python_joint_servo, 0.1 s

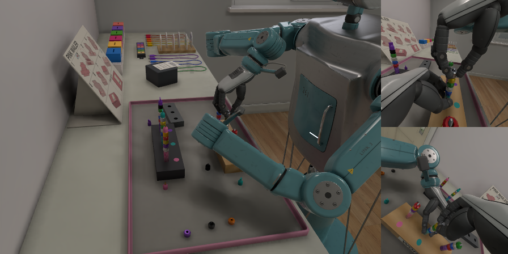R joints 95 13 -76 125 52 -113 96, 433 -1 140, 0 1 -100, 100 3 0, 5, tips 15 36 124, 24 55 125, 6 57 125. L joints 58 20 -43 88 96 -83 0, 438 1 65, -67 -31 -67, -42 91 0, 7, tips 15 -36 124, 23 -57 125, 6 -59 125. Torso joints 204. Base. Camera 686 693 547, -17 -83 -54, -98 18 3
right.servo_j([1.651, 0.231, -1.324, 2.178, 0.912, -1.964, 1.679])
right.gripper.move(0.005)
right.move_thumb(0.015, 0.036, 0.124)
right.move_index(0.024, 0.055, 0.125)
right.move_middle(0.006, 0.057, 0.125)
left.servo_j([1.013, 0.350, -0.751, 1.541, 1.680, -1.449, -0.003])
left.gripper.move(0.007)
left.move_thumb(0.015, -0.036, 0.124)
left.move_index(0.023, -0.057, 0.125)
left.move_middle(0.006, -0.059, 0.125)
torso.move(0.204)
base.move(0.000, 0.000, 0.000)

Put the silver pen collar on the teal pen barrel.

right.servo_j([1.881, 0.096, -1.523, 2.012, 1.186, -2.026, 2.258])
right.gripper.move(0.000)
right.move_thumb(0.017, 0.046, 0.121)
right.move_index(0.022, 0.051, 0.123)
right.move_middle(0.006, 0.052, 0.123)
left.servo_j([1.014, 0.350, -0.750, 1.541, 1.680, -1.449, -0.001])
left.gripper.move(0.000)
left.move_thumb(0.016, -0.048, 0.120)
left.move_index(0.022, -0.052, 0.123)
left.move_middle(0.006, -0.052, 0.122)
